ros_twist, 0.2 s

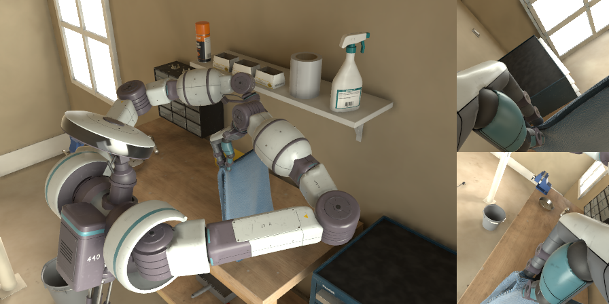R 497 35 404, 0 -5 -100, -1 100 -5, 4, tips 20 37 154, 30 61 155, 6 62 155. L 686 23 407, 1 -5 -100, 0 100 -5, 4, tips 21 -38 154, 30 -62 155, 5 -62 155. Camera -391 -1009 1255, 57 65 -50, 74 -67 -3

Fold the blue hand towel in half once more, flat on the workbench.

right_twist: {linear: {x: -0.002, y: 0.193, z: -0.078}, angular: {x: -0.16, y: 0.00, z: 0.00}}
right_gripper: {position: 0.000}
right_thumb: {thumb_x: 0.000, thumb_y: 0.000, thumb_z: 0.000}
right_index: {index_x: 0.000, index_y: 0.000, index_z: 0.000}
right_middle: {middle_x: 0.000, middle_y: 0.000, middle_z: 0.000}
left_twist: {linear: {x: 0.002, y: 0.191, z: -0.080}, angular: {x: -0.15, y: 0.02, z: 0.00}}
left_gripper: {position: 0.000}
left_thumb: {thumb_x: 0.000, thumb_y: 0.000, thumb_z: 0.000}
left_index: {index_x: 0.000, index_y: 0.000, index_z: 0.000}
left_middle: {middle_x: 0.000, middle_y: 0.000, middle_z: 0.000}
